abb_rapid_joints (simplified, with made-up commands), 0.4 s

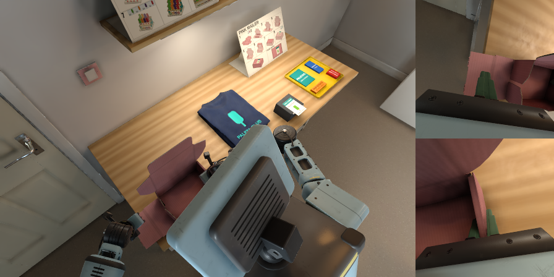R joints 103 36 -94 113 47 -78 84, 526 -121 25, 46 3 -89, 0 -100 -4, 9. L joints 110 61 -87 114 78 -67 55, 525 254 96, 31 -23 -93, -3 -97 23, 0. Torso joints 394. Base. Camera 162 177 1090, 41 -36 -84, -66 -75 0
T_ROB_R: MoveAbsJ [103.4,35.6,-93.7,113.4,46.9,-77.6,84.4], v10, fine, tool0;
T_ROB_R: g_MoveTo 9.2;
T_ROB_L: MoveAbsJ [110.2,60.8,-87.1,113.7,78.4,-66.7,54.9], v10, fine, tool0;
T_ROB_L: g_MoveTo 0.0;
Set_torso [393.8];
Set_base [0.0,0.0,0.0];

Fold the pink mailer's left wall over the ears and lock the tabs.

T_ROB_R: MoveAbsJ [101.4,38.2,-92.9,114.4,44.7,-72.8,85.7], v30, fine, tool0;
T_ROB_R: g_MoveTo 0.0;
T_ROB_L: MoveAbsJ [102.6,64.9,-89.4,102.0,91.6,-54.5,30.2], v300, fine, tool0;
